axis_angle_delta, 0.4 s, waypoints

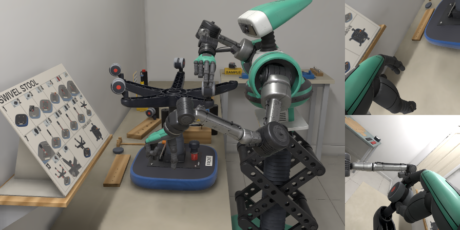R 297 335 454, 6 45 -89, 0 89 45, 41, tips 15 34 121, 23 90 127, 6 89 126, -10 43 55, -22 42 51. L 438 542 259, 1 0 -100, -82 57 -1, 72, tips 15 -3 124, 24 -90 125, 7 -90 125, -10 -40 66, -21 -39 59. Base. Camera 295 1597 777, 10 -94 -32, -100 -10 -2

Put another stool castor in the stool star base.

right position: 0.2 -0.4 0.1; rotation: -0.80 0.33 -0.51 0.5; gripper: 3.8; thumb: 0.0 -0.1 0.0; index: 0.0 0.1 0.0; middle: 0.0 0.0 0.0; ring: 0.0 -0.1 0.0; little: 0.1 -0.1 0.1
left position: 0.0 0.0 0.0; thumb: 0.0 0.0 0.0; index: 0.0 0.0 0.0; middle: 0.0 0.0 0.0; ring: 0.0 0.0 -0.1; little: -0.1 0.0 0.0
base: 0.0 0.0 0.0
